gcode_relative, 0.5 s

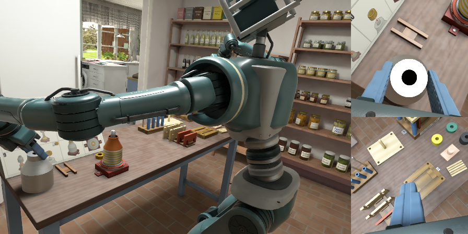R 388 -344 366, 50 -28 -82, -49 -87 0, 0. L 469 501 119, 17 -54 -83, -94 -33 2, 49. Base. Camera -256 727 470, 61 -74 -28, -75 -65 10

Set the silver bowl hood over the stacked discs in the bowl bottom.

T1 G91 G1 X0.0 Y0.0 Z0.0 A0.0 B0.0 C0.0 S3.6
T2 G91 G1 X10.8 Y-78.6 Z83.3 A-0.1 B-0.1 C-6.7 S42.9
